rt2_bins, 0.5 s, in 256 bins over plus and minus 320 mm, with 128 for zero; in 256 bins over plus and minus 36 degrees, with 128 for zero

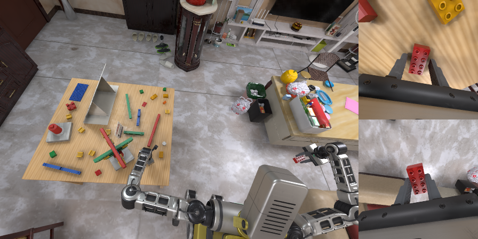R 429 -410 345, 0 1 -100, 87 50 0, 30. L 304 532 20, 0 0 -100, -70 -72 0, 48. Base. Camera 65 392 1174, 48 -2 -88, 17 -98 12

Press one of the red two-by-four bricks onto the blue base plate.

0 128 128 128 128 128 126 255 128 128 129 128 128 128 207 128 128 128
